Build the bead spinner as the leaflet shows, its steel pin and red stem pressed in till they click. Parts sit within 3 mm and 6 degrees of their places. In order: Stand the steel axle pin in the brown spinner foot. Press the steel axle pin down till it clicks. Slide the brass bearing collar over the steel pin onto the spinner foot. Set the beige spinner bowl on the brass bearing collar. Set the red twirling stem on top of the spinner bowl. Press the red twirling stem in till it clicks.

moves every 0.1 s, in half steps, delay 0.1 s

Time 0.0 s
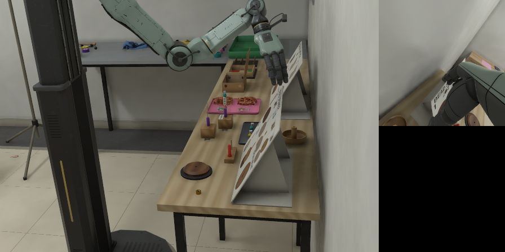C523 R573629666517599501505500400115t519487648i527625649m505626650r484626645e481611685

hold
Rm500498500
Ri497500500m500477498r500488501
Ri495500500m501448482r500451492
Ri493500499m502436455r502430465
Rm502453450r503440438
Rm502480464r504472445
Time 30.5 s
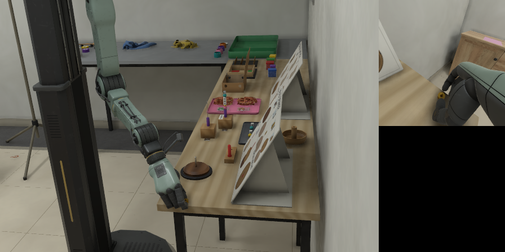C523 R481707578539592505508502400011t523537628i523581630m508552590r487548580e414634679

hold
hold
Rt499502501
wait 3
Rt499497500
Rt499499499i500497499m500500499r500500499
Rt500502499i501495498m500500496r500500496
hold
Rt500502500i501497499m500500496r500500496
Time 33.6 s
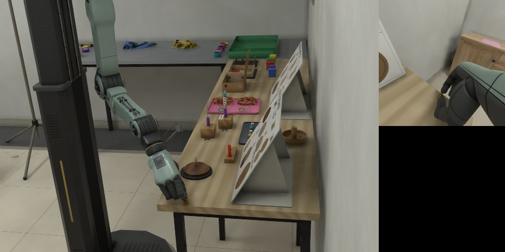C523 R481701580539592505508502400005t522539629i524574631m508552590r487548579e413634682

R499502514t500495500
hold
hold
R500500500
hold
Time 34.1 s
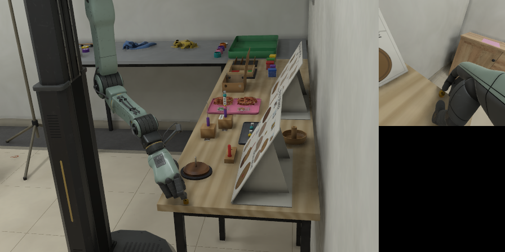C523 R481701582539592505508502400015t522532629i523580631m508552590r487548579e411634684

R501506490
R504514474
R504516472
R504514478
R501516488
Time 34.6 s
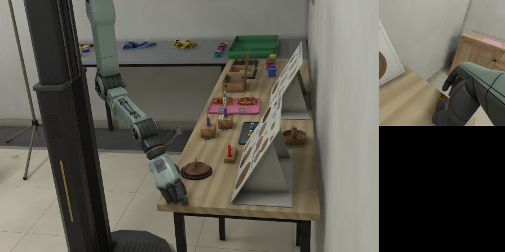C523 R482704578539592505508502400015t522532629i523580631m508552590r487548579e413634680

R500518496
R500518502
R500512502
R500508500
hold
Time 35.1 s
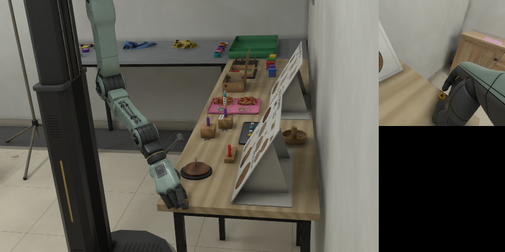C523 R482707577539592505508502400015t522532628i523580631m508552590r487548579e414634678

hold
Rt499502501i500497500
Rt500504501i501495500
Ri501495500
Rt499504500i500500499
Rt499503500
hold
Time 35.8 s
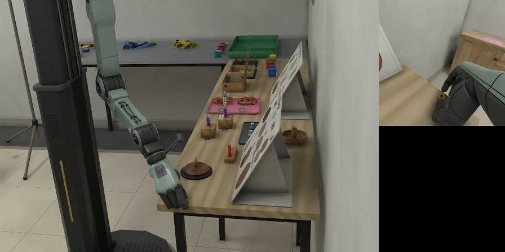C523 R482707577539592505508502400010t523535628i523578631m508552590r487548579e415634678

hold
Rt499502500
hold
Rt499502501
Rt499502501
hold
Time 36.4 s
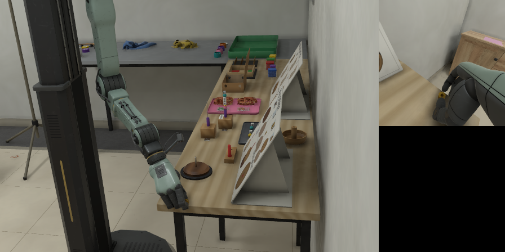C523 R482708577539592505508502400009t523538628i523579630m508552590r487548579e415634678

hold
Rt499498500
Rt499500499i500498499m500500499r500500499
Rt500502499i501496499m500499496r500500496
Rt500502500
R500498502m500500496r500500496
R500490502m500500496r500500497
R500486502r500501497
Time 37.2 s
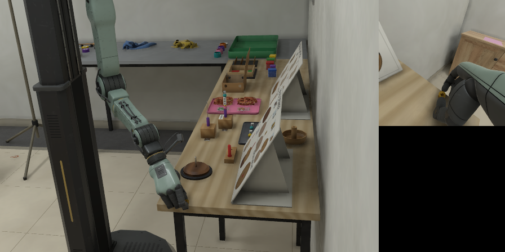C523 R482707577539592505508502400006t523539627i524577630m508552585r487548575e415634678

R500482502t500502500i500498500m500500497
R500472500t499498501i499500501m500501507r500500506
R500468500t499502501i500497501r500499507
R500480500t499503501i500497501
Ri501496500
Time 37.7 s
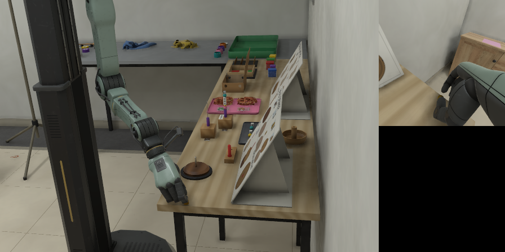C523 R482701577539592505508502400004t523540628i524574630m508552588r487549578e414634679

Rt500504500i501495500
Rt500503500i500495500
R500500500t500503500i500496501
Rt500503500i500495500
R500500500500502500500t500497500i500503500
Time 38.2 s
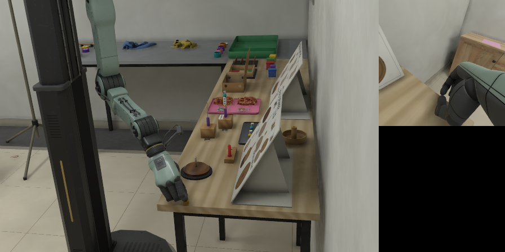C523 R482701577539592505508502400000t522545629i525567631m508553590r487548580e414634680

R500498500500510500500t500493500i499508500
R500498502500518500500t500490500i499512500
R500498502500528500500t500489500i498511500
R502496502500534500500i499507500
R504496502500538500500t500496500
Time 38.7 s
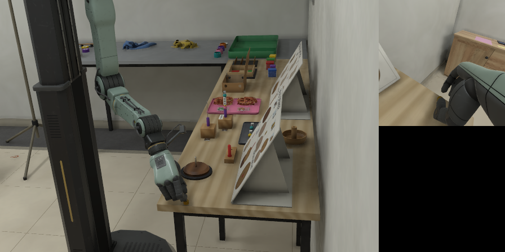C523 R482700577539592500495502400009t522537629i524577631m508553590r487548580e413634681

R504496502500538500500
R504496502500538500500
R504498502500538502500
R506498500500538502500
R508498501500538500500
